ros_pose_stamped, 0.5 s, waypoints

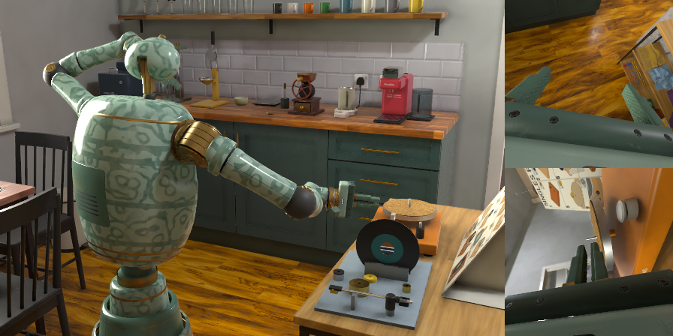R 611 -465 109, 62 -78 -8, -6 5 -100, 8. L 410 321 442, 66 -16 -73, -24 -97 -1, 110. Base. Camera -886 -1412 724, 68 68 -28, 71 -71 -1
right_pose: {position: {x: 0.6106, y: -0.4647, z: 0.1090}, orientation: {x: -0.249, y: 0.690, z: -0.644, w: 0.217}}
right_gripper: {position: 0.0078}
left_pose: {position: {x: 0.4103, y: 0.3206, z: 0.4420}, orientation: {x: 0.924, y: -0.112, z: 0.364, w: 0.041}}
left_gripper: {position: 0.1100}
base: {forward: 0.0000, left: 0.0000, turn_left: 0.000}

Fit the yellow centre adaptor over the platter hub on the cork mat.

right_pose: {position: {x: 0.6103, y: -0.4638, z: 0.2388}, orientation: {x: -0.248, y: 0.689, z: -0.646, w: 0.216}}
right_gripper: {position: 0.0094}
left_pose: {position: {x: 0.4086, y: 0.3199, z: 0.5699}, orientation: {x: 0.922, y: -0.113, z: 0.367, w: 0.041}}
